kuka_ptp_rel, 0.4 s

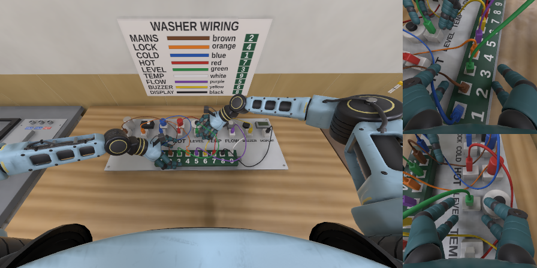R joints 88 31 -113 83 133 -38 25, 512 -3 49, -1 68 -74, 100 0 -1, 49, tips 19 -33 131, 19 32 131, -19 30 131, -19 -30 131. L joints 84 70 -114 126 92 -27 58, 390 113 50, 18 -66 -73, -97 -25 -2, 97, tips 18 55 130, 19 -58 129, -19 -49 131, -19 50 131. Torso joints 669. Base. Camera 127 0 560, 58 0 -81, -1 -100 0

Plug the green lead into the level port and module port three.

R: PTP_REL {A1 18.71, A2 -8.51, A3 -11.60, A4 2.94, A5 -5.10, A6 -8.61, A7 18.04}
R: GRIP(60.1)
R: SET_thumb({thumb_x -0.1, thumb_y 2.0, thumb_z -0.1})
R: SET_index({index_x 0.0, index_y -4.3, index_z 0.6})
L: PTP_REL {A1 12.47, A2 -6.36, A3 3.30, A4 1.19, A5 -0.01, A6 -26.38, A7 8.67}
L: GRIP(83.3)
L: SET_thumb({thumb_x -0.1, thumb_y -1.6, thumb_z 0.3})
L: SET_index({index_x 0.0, index_y 2.7, index_z 0.7})
SET_torso({t1 2.2})
